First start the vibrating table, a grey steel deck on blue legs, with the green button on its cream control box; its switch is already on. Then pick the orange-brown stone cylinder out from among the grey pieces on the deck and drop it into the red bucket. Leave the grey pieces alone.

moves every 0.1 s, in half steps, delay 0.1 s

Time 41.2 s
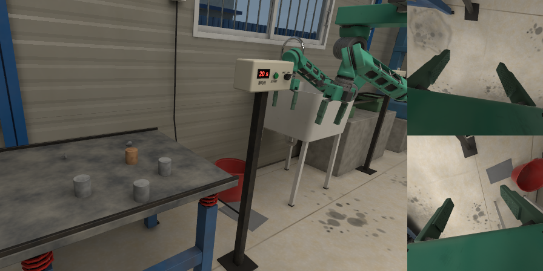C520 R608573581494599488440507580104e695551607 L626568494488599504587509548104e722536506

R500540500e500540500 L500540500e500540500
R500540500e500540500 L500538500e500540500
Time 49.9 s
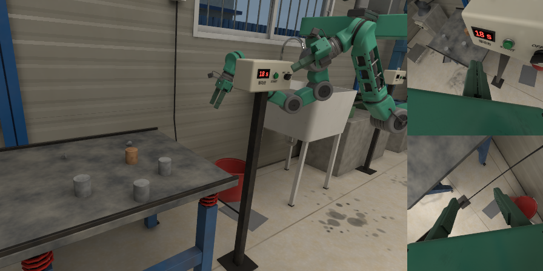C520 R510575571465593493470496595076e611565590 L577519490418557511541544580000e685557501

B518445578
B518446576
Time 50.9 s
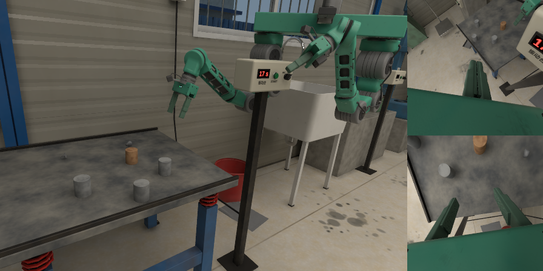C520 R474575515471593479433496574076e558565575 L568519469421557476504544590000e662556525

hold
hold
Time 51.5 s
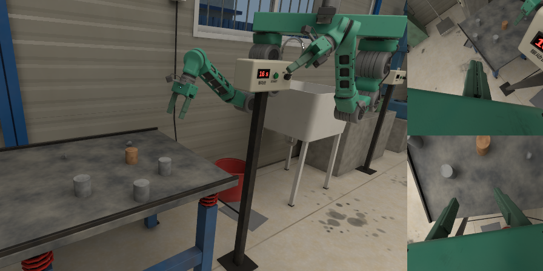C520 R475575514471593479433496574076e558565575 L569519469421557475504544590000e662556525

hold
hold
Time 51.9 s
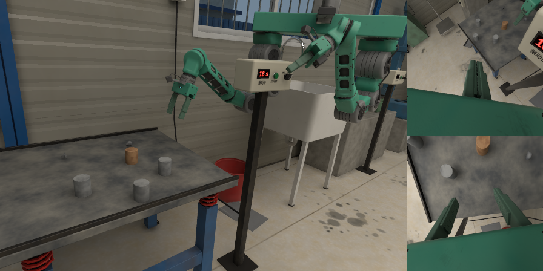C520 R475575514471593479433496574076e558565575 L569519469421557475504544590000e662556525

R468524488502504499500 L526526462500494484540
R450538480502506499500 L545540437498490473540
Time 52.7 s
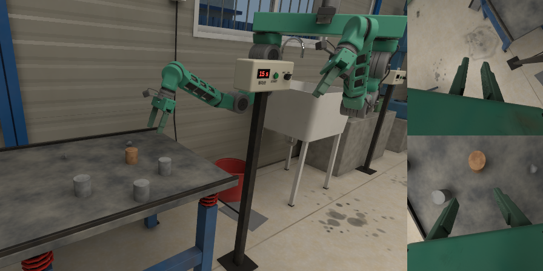C520 R450592505472594482441498581076e542564566 L594536443456584468505537593035e664548518

R430542474496512500500 L593536442515482470540
R441534478496510500500 L582526453514482476540e508474477
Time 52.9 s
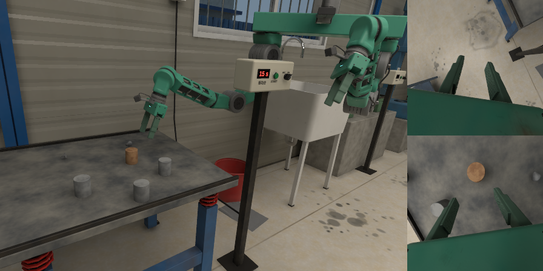C520 R443597502472594482444499583076e538563563 L604540437466590471502532595053e665544516

R455524482496508500500 L562518467509486483540
R474512492 L534508483507492492540
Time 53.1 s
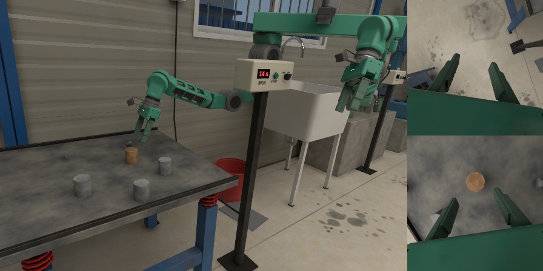C520 R438599500471594482447500585076e534561561 L610542433473592472499528596071e666543514

L513504495502498496532
hold
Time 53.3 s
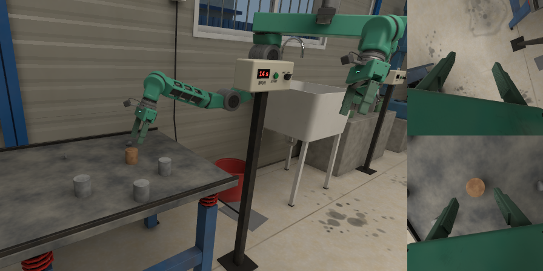C520 R437600500471594482447501585076e533561561 L612542432475593474498527596089e666542513

hold
hold
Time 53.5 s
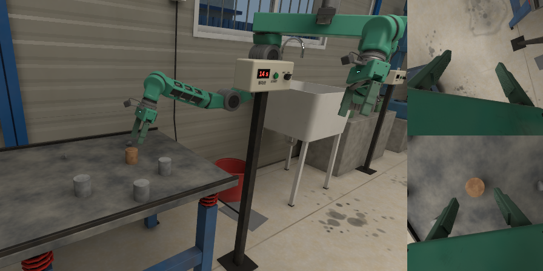C520 R437600500471594481447501585076e534561561 L612542433475593473499527596103e666542513

hold
R492528493
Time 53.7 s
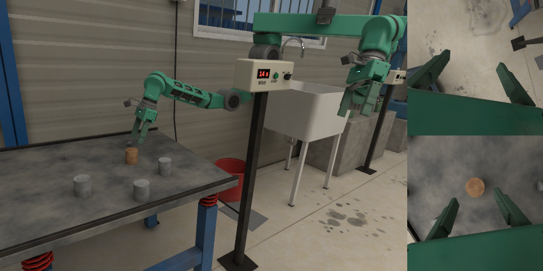C520 R437600500471594481447501585076e534561561 L612542432475593473499527596103e666542513

R485556490
R481578488
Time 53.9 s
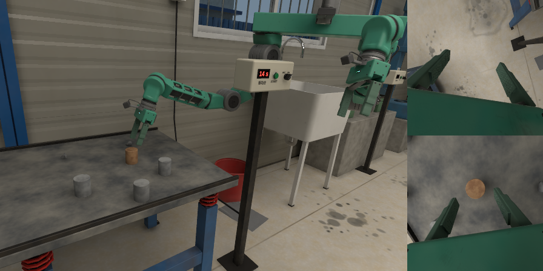C520 R436605499471594482447500585076e533562561 L612542433475593473499527596103e666542513

R479576487498500501500
R481568490
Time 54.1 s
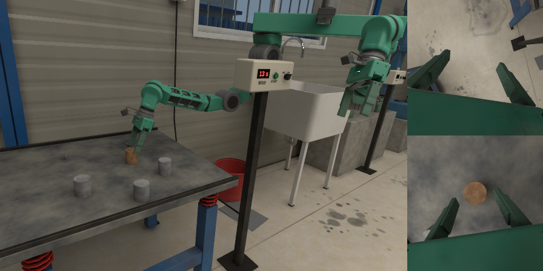C520 R434613498471594481447501585076e532562560 L612542433475593473499527596103e666542513

R486548492
R493526495
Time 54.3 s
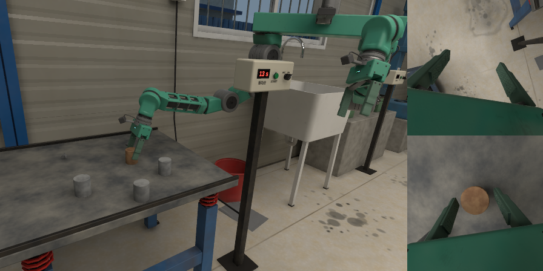C520 R432618497471594481447501585076e530562559 L612542433475593473499527596103e666542513

R498512497
hold
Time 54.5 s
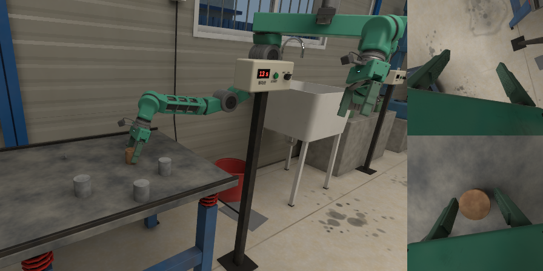C520 R432620496471594481447501585076e530562559 L612542433475593473499527596103e666542513

hold
hold
hold
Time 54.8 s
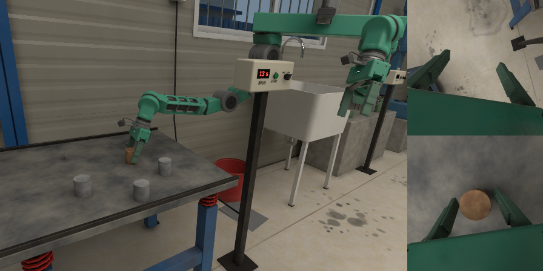C520 R432620496471594481447501585076e530562559 L612542433475593473499527596103e666542513

R500500500500500500460
R500500500500500500460
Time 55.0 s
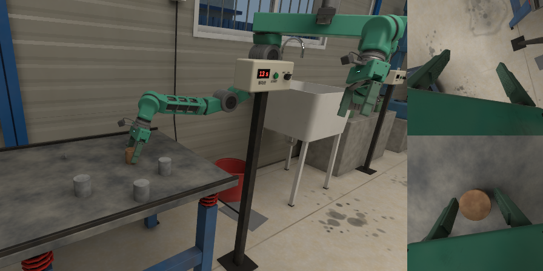C520 R432620496471594481447501585076e530562559 L612542433475593473499527596103e666542513

R500500500500500500460
hold
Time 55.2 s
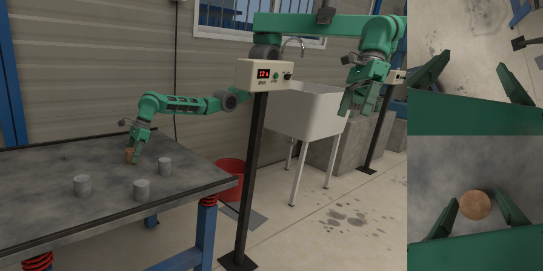C520 R432620496471594481447501585076e530562559 L612542433475593473499527596103e666542513

hold
R500500500500500500460
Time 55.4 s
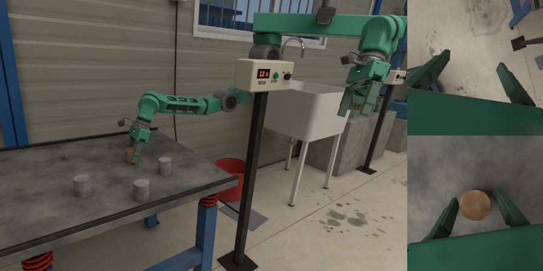C520 R432620496471594481447501585067e530562559 L612542433475593473499527596103e666542513

R500500500500500500460
R500500500500500500460
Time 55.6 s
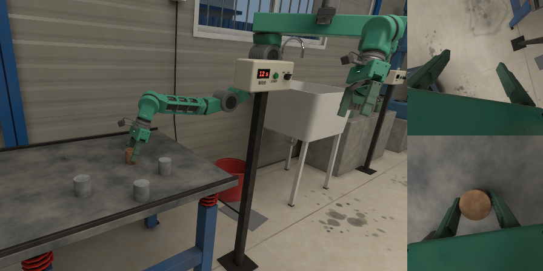C520 R432620496471594481447501585050e530562559 L612542433475593473499527596103e666542513

R500500500500500500490
R499500498500500500490
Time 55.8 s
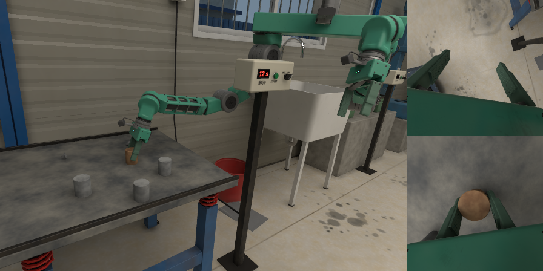C520 R432620496471594481447501585050e530562559 L612542433475593473499527596103e666542513

R498492501500500500490
R498474501
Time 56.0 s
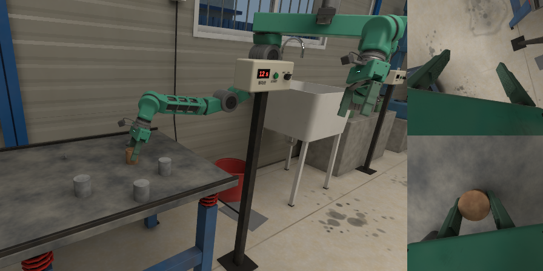C520 R432620496471594481447501585050e530562559 L612542433475593473499527596103e666542513

R498446501
R498416501500498500500
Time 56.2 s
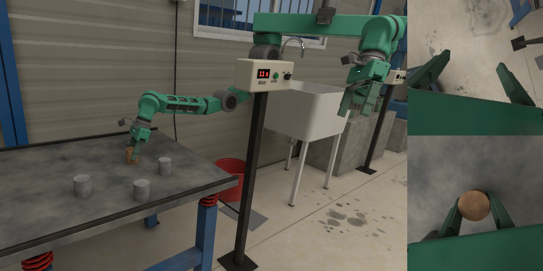C520 R432617497471594481447501585049e530561559 L612542433475593473499527596103e666542513

R500396504
R510388513500502500500
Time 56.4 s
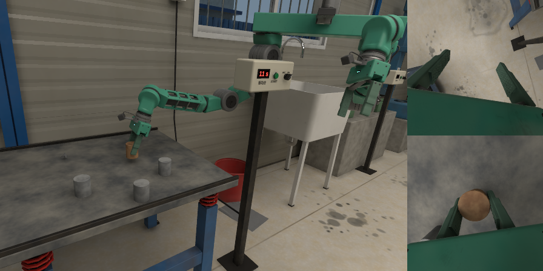C520 R432609497471594481447501585049e530559559 L612542433475593473499527596103e666542513

R525398527500506500500
R550440555497514499500
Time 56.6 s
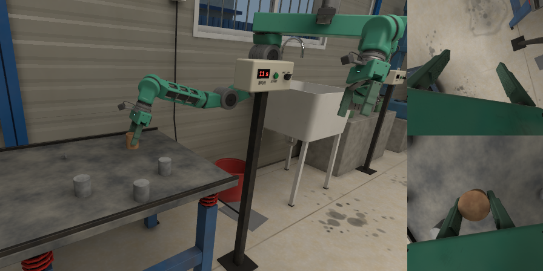C520 R433597498470594481448501585049e531558560 L612542432475593473499527596103e666542513

R569480576496520498500
R580504588496522498500
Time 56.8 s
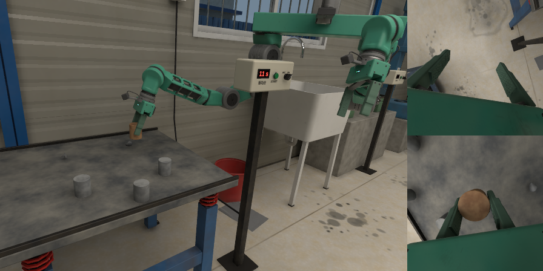C520 R438592504470593481452502588049e537563564 L612542432475593473499527596103e666542513

R579506586496522498500
R576502581496522498500
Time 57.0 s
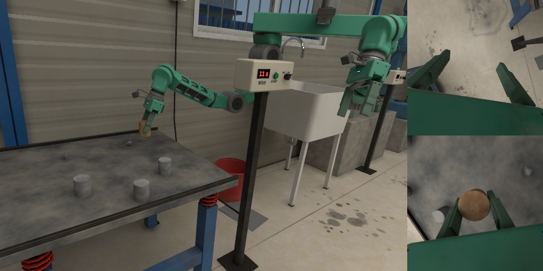C520 R447593513469593482459503591049e545568570 L612542433475593473499527596103e666542513

R570496570496520498500
R560492556499514498500
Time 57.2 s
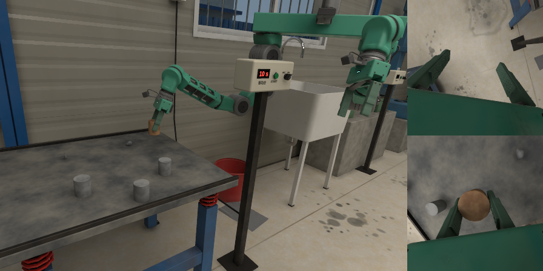C520 R454593521468593483466505594049e553571575 L612542433475593473499527596103e666542513

R542492538499510498500
R521494520
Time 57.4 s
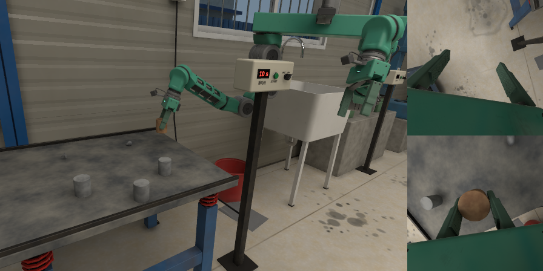C520 R460592526468593484470506595049e557572578 L612542433475593473499527596103e666542513

Re509496504
hold
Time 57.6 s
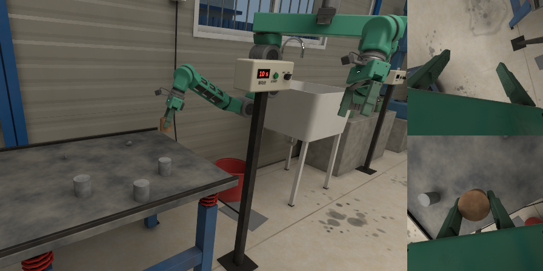C520 R462592528468593484471506596049e558572578 L612542433475593473499527596103e666542513

hold
hold
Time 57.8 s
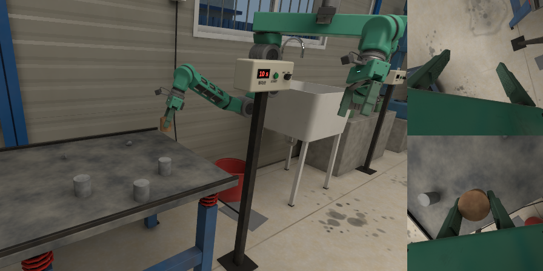C520 R462592528468593484472506596049e558572578 L612542432475593473499527596103e666542513

hold
hold
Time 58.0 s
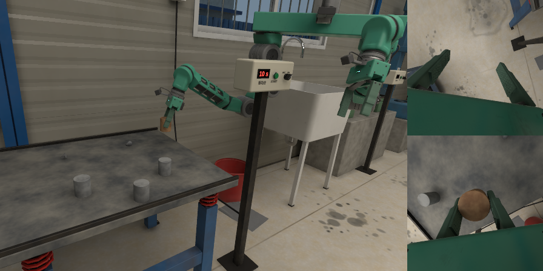C520 R462592528468593484472506596049e558572578 L612542433475593473499527596103e666542513

B499500499
B494502491
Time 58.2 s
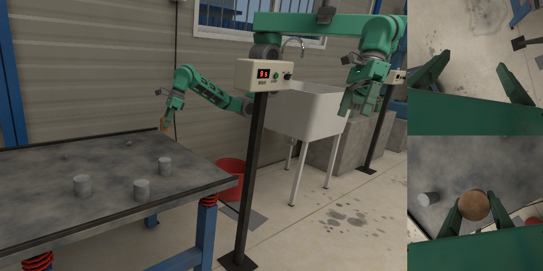C520 R462592528468593484472506596049e558572578 L612542433475593473499527596103e666542513

B483504477
B471507462
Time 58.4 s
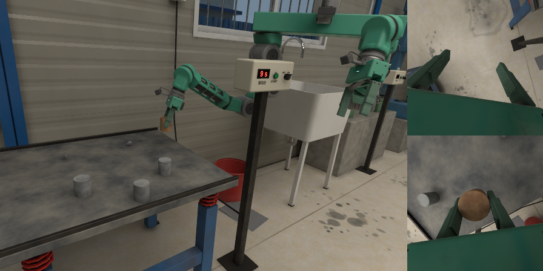C520 R462592531467593485473506596049e560572583 L610542433475593473501528596103e666542515

B460510448
B452513437
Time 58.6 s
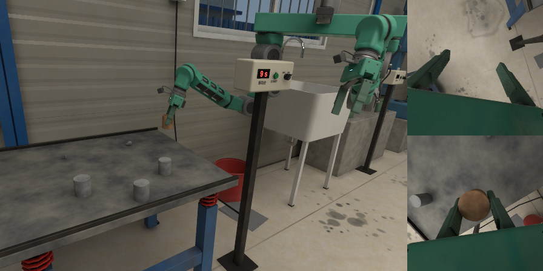C520 R464592548467593487479506598049e566572595 L606542441473593475507527596103e667542519

B448515431
B447516429
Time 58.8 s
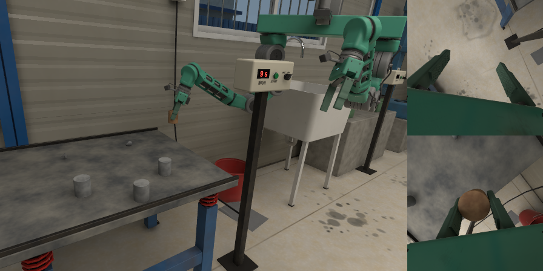C520 R469592575465593490489506599049e576572611 L600542454471593478516527595103e668542526

B448515431
B453513438
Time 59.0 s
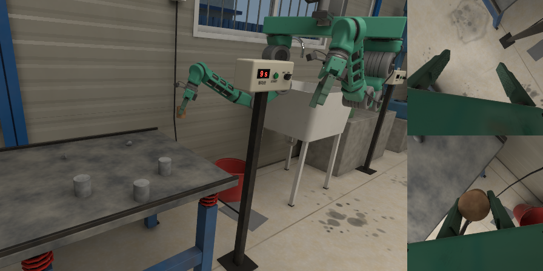C520 R478592602465593494500506600049e588572627 L595542468469593482526527593103e670541532

B461510448
B472507461
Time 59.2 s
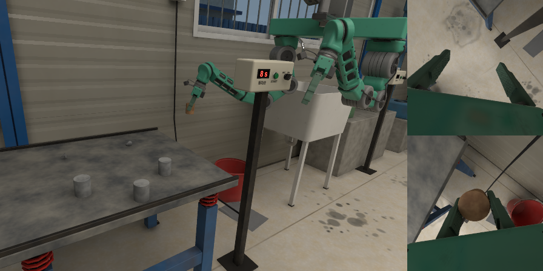C520 R488592625464593497509506599049e598572638 L592543481467593485535527590103e673542536

B483504477
hold
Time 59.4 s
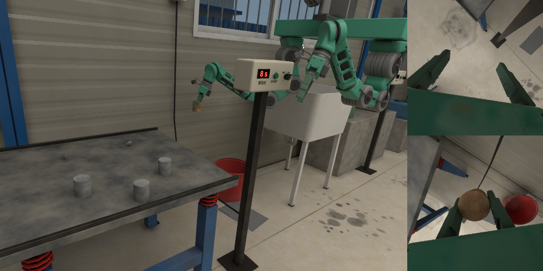C520 R495592638464593499514506599049e604572643 L591543488467593486539527588103e674542539

hold
hold
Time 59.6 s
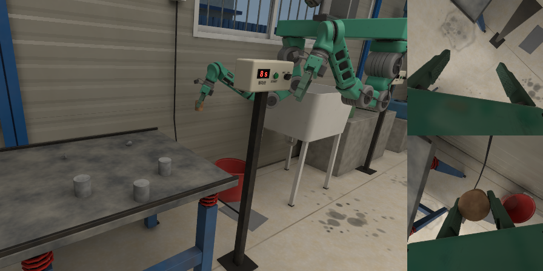C520 R495592639464593500515506599049e604572643 L591543489466593486540527588103e674542539

R497498499
hold
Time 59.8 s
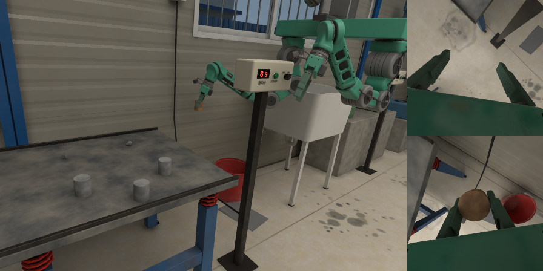C520 R494592637464593499515506599049e603572643 L590542488466593486540528588103e674542538

hold
hold
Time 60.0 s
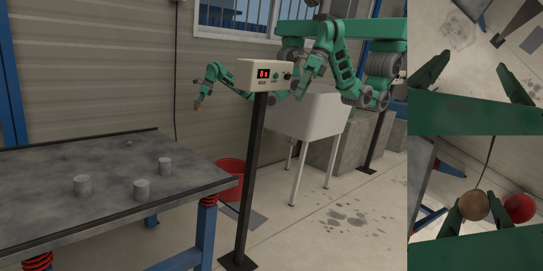C520 R495592638464593500515506599049e603572643 L591542488466593486540527588103e674542538

hold
hold
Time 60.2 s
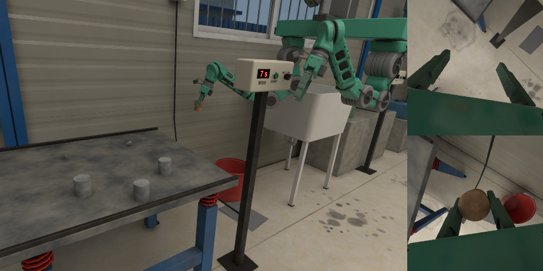C520 R495592638464593500515506599049e603572643 L590542488466593486540527588103e674542538

R502518520502504499500
R504542539503508498500
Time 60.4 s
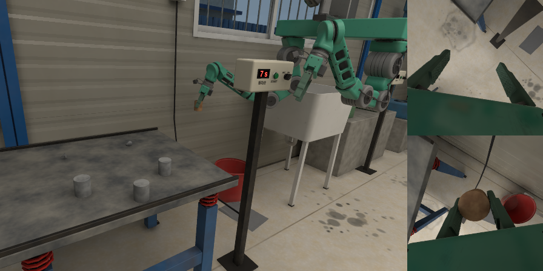C520 R495592638464593500515506599049e604572643 L591542488466593486540527588103e674542538

R509566560503512498500
R513574571505514497500
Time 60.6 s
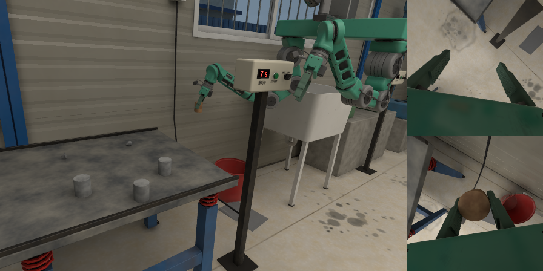C520 R495598643465594502518505598049e606574644 L590542488466593486540527588103e674542538

R519582577505516497500
R522584575506516499500
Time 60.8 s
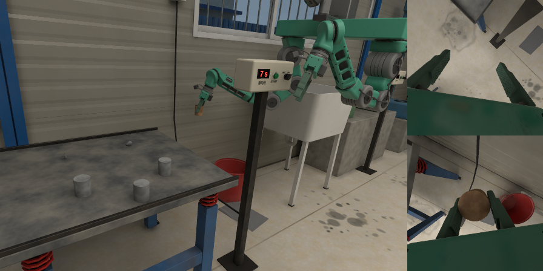C520 R497606650467594505523503597049e608576645 L591542488466593486540527588103e674542538

R528586574506516499500
R534584571505516497500
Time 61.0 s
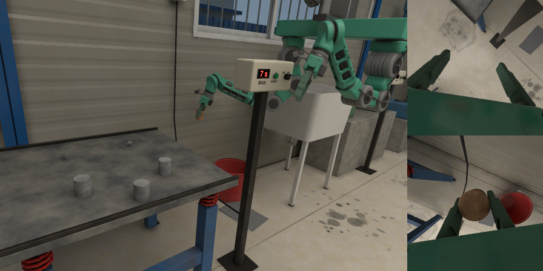C520 R499615658467594509529501596049e612578645 L590542488466593486540527588103e674542538

R538582570505516497500
R542584568505516497500
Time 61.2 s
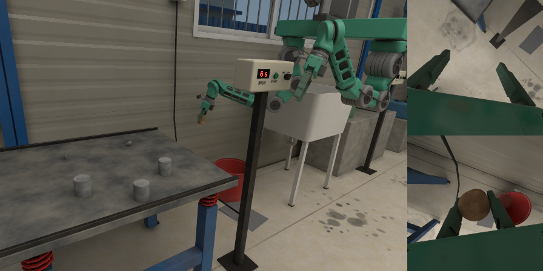C520 R502623665469594512534499594049e615579645 L591542488466593486540527588103e674542538

R547584565503516498500
R553582560503516498500
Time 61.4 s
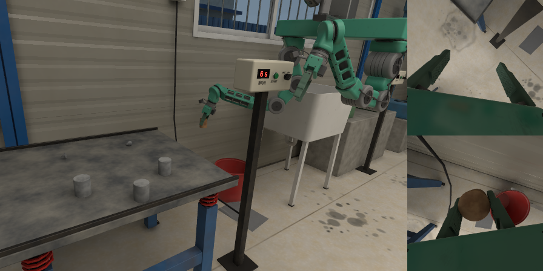C520 R507632672471594515539497592049e619580645 L590542488466593486540527588103e674542538

R558582557503516498500
R563580554503516501500
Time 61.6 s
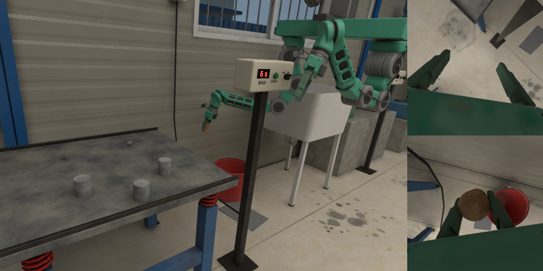C520 R512641678472594518544496590049e623582644 L591542488466593486540527588103e674542538

R567580549503518501500
R570578545502518499500
